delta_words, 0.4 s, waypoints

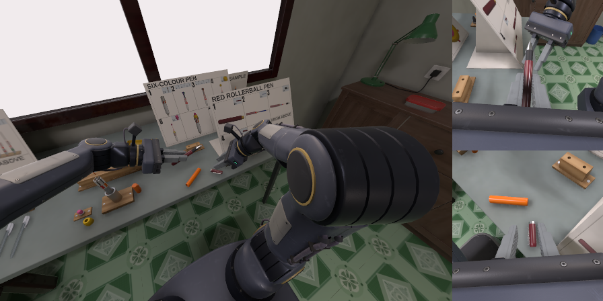R -29 454 384, -67 73 11, 22 5 98, 30. L -148 377 348, 84 41 36, 39 0 -92, 12. Base. Camera 527, 0 71 71, 100 0 0

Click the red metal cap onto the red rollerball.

R right 4 down 14 tipaway 3 cw 1 tipright 2 L left 3 up 2 away 1 tipnear 5 cw 2 tipleft 12 close 12 B500500500
